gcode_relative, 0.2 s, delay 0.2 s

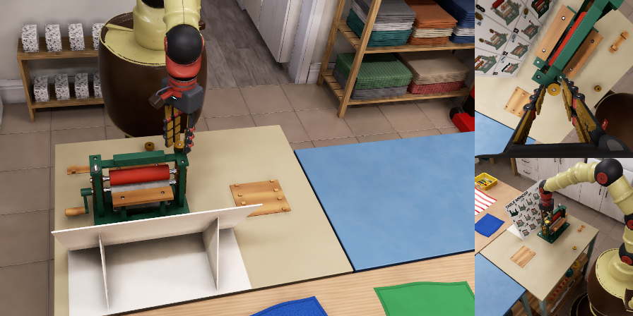R 549 -253 207, 0 -1 -100, -97 -23 0, 37. Base. Camera 1307 -782 1017, -53 51 -68, 62 78 11

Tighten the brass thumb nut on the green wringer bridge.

G91 G1 X0.1 Y-0.5 Z0.2 A0.0 B0.1 C8.3 S14.0
